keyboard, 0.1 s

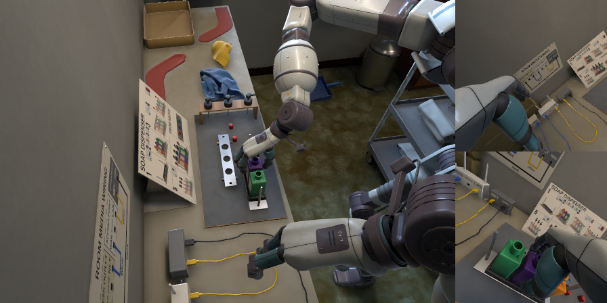R 97 946 631, -1 100 -1, -99 -1 -12, 59, tips 22 19 153, 34 98 155, 9 98 155. L 122 541 163, 0 100 0, 100 0 -2, 119, tips 21 13 152, 30 -130 154, 6 -130 154. Base. Camera 1054, 0 81 59, 100 0 0

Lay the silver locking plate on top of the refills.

R> z3 index 0 -1 0
